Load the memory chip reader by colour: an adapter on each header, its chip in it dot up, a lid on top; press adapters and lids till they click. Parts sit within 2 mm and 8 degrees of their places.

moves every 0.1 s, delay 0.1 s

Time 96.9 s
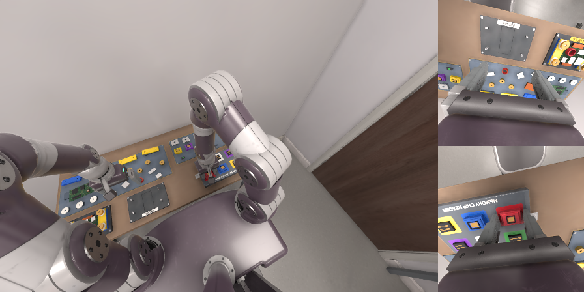C557 R488676324500600501410500457050e500551312 L410647296500600499409499458094e433536260

R483487525
R477492534
R472496541500501500500
R470500544
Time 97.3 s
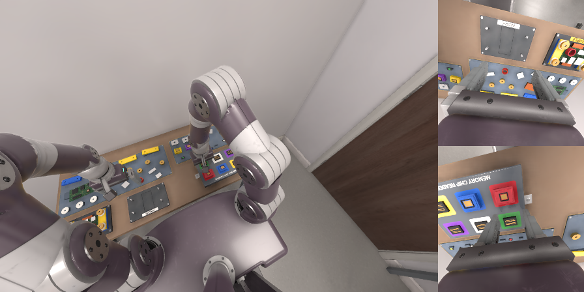C557 R480671335500600500410500457050e500550313 L410647297500600499409499458094e433536260

R471503543501501500500
R471506542
R472508542
R476509536501501501500
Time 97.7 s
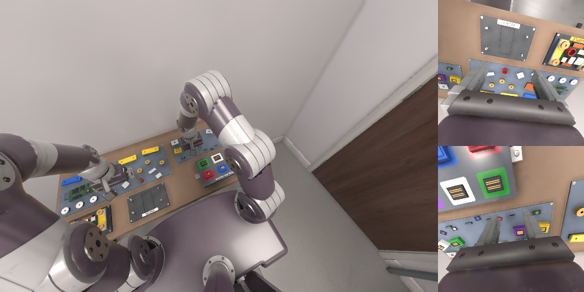C557 R467672354500600500409500458050e494559323 L410647296500600499409499458094e433536260

R481510528
R487509518
R493508510
R497505504
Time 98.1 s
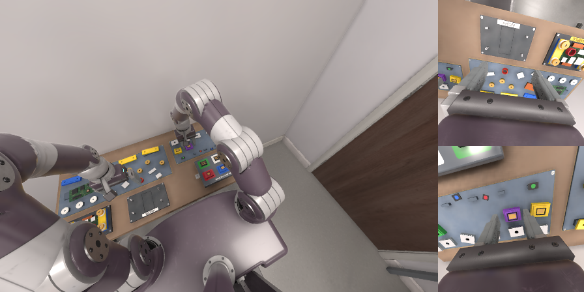C557 R458676367500600500409500459050e489568330 L410647296500600499409499458094e433536260

hold
hold
R501499499
R501500499
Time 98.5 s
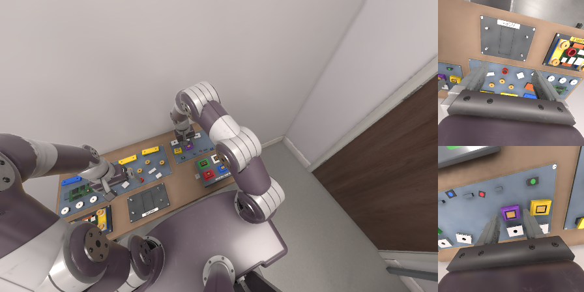C557 R457678368500600501409500459050e489570331 L410647296500600499409499458094e433536260

R501504499
R501508499
R501509500
R501508500
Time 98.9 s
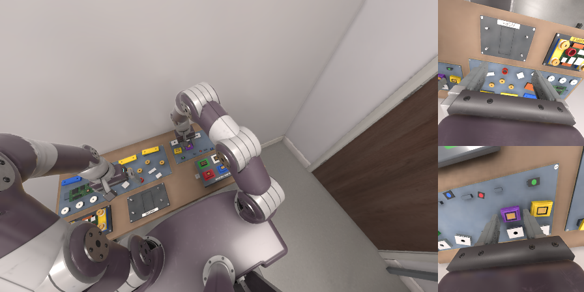C557 R457680368500600501409500459050e488571331 L410647296500600499409499458094e433536260

R501507499
R500505499
hold
hold
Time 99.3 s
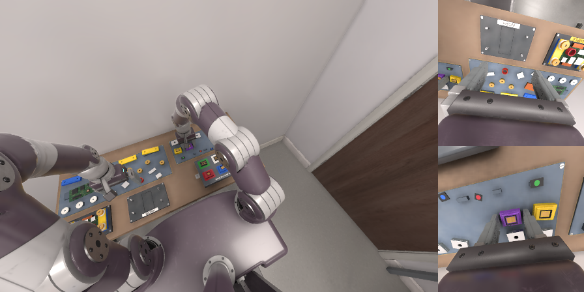C557 R457683368500600501409500459050e487574332 L410647296500600499409499458094e433536260

R501499499500500500478
hold
hold
hold
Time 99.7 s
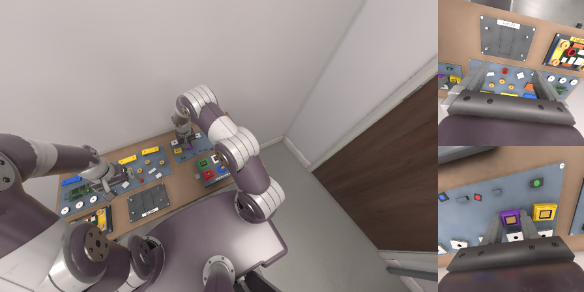C557 R457683368500600501409500459039e487574332 L410647296500600499409499458094e433536260

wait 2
R505494499
R510490498
R519489495
R529489493
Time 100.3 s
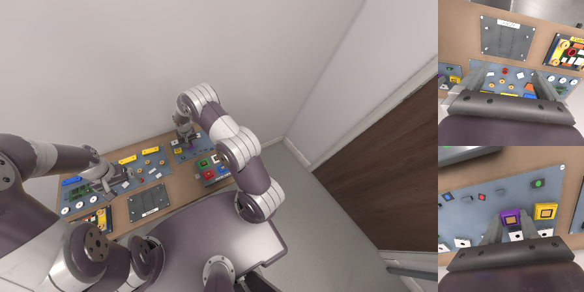C557 R459681368500600501409500459039e489571332 L410647296500600499409499458094e433536260

R538488492
R543489491
R545490490499499499500
R546491490
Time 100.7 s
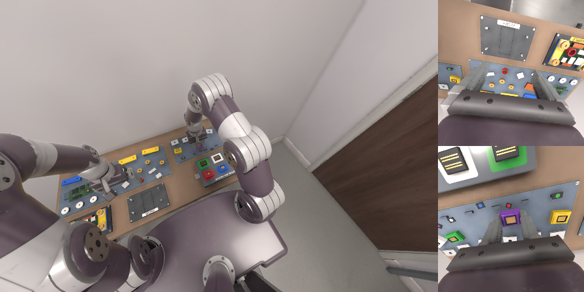C557 R475677364499600501409499459039e498563330 L410647296500600499409499458094e433536260

R547492489500499499500
R547493490
R548494490
R546495490
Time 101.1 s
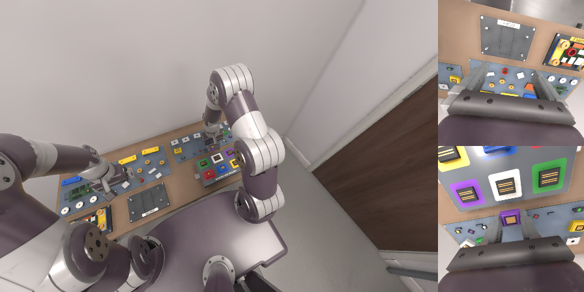C557 R495673360499600501409500458039e510556328 L410647296500600499409499458094e433536260

R540497491500499499500
R532500493
R522502495
R513503497
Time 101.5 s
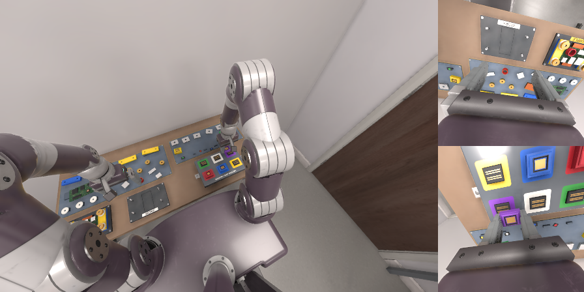C557 R512673357499600501410500457039e520552327 L410647296500600499409499458094e432536260

R506502498
hold
hold
R500503499
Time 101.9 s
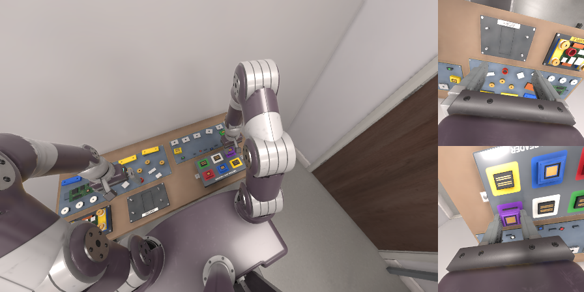C557 R516674356500600501410500457039e522553327 L410647296500600499409499458094e433536260

R500507499
R500508500
R500507500
R500508499
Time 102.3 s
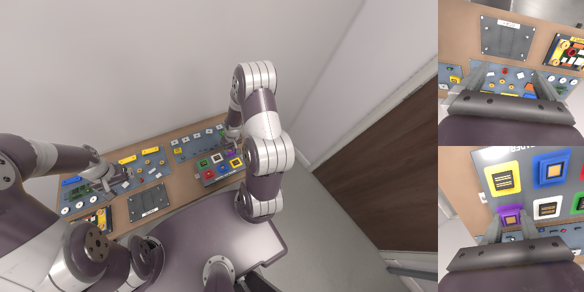C557 R516676356500600501410500457039e521555329 L410647296500600499409499458094e433536260

R500510499
R500513499
R500510499
R500511499
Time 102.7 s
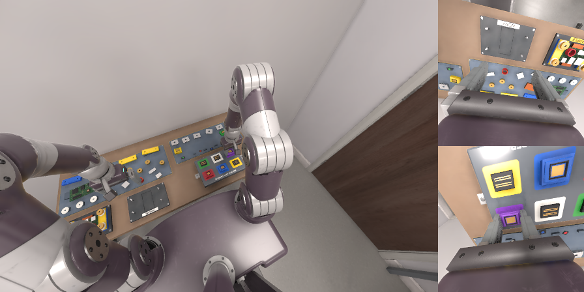C557 R516678357500600501410501457039e521556331 L410647297500600499409499458094e432536261

hold
hold
R500504499
R500499499
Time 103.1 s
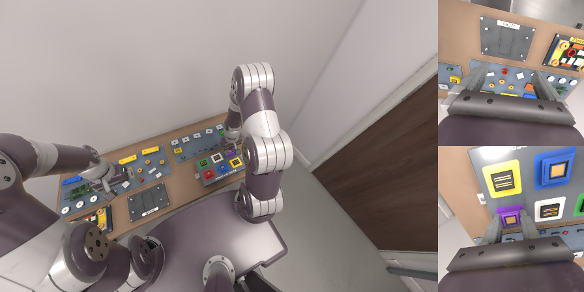C557 R516678357500600501410501457039e521556331 L410648297500600499409499458094e432536261

R500497499
hold
hold
hold
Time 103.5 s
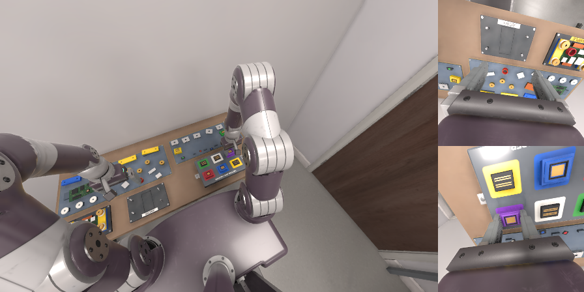C557 R516678356500600501410500457039e521556330 L410647296500600499409499458094e433536260

R500497499500500500511
hold
hold
hold
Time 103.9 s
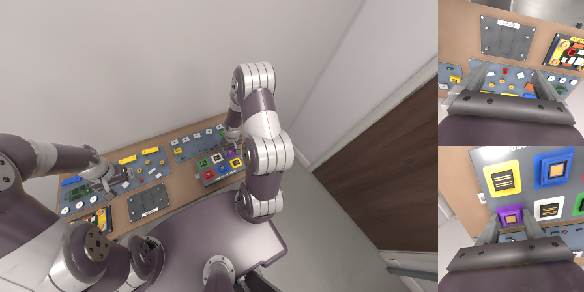C557 R516677356500600501410500457050e521555330 L410647296500600499409499458094e433536260

hold
hold
R500492501
R499484505500500500497
R496482514500499500500
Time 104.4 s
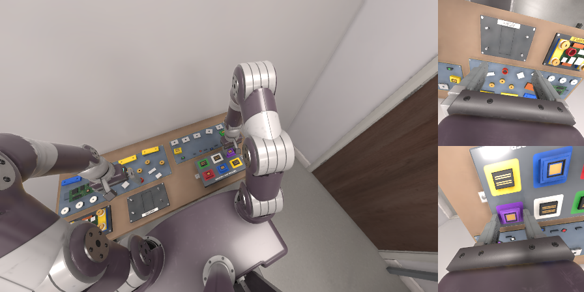C557 R516675357500600501410500457050e521555329 L410647296500600499409499458094e433536260

R494483526500497500500
R491489539499495500500
R490495547500495500500
R489502550500494500500
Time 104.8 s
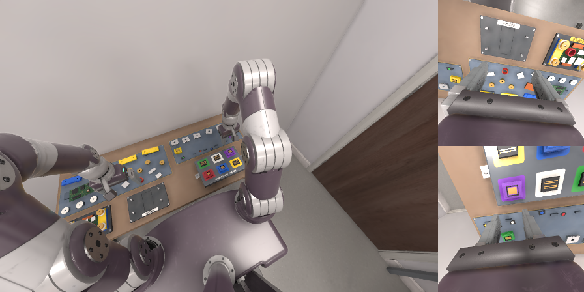C557 R512669371500600500412500452047e521554330 L410647297500600499409499458094e433536260

R489508548501494500500
R491513541501495500500
R494515530501496501500
R497514517
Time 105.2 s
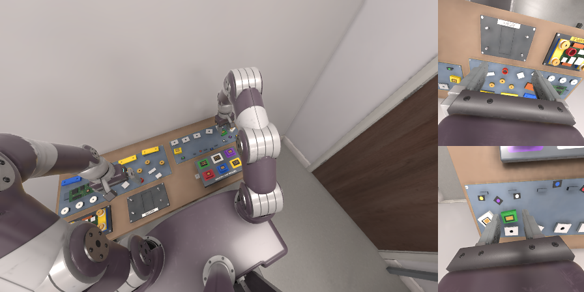C557 R508673390500600499417500445047e518565341 L410647296500600499409499458094e433536260

R499512507501499500500
R499506502
hold
R500499499
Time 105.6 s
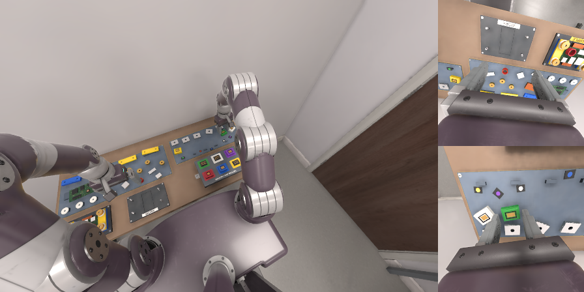C557 R507678394500600500418500443047e517571345 L410647296500600499409499458094e433536260

hold
R501500499
R501504499
R500508499501500500500
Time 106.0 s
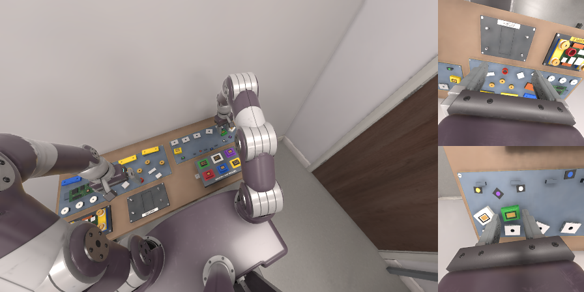C557 R507678394500600500418500443047e517571345 L410647296500600499409499458094e433536260

R500510499
R500510499
R500507499
R500504499
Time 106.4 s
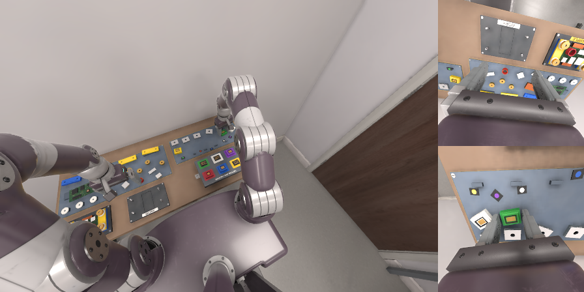C557 R507683394500600501418500443047e517574347 L410647296500600499409499458094e433536260

hold
hold
R500499499500500500481
hold
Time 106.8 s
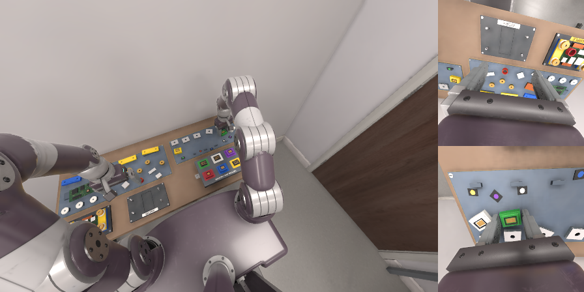C557 R507683394500600501418500443047e517575347 L410647296500600499409499458094e433536260

hold
hold
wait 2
R499495495
R496490490
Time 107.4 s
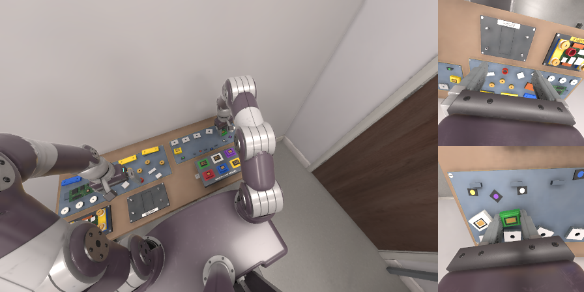C557 R507683393500600501418500443039e517575347 L410647296500600499409499458094e433536260

R491488482500501500500
R487488472500502500500
R483488464500503500500
R481489459499504500500
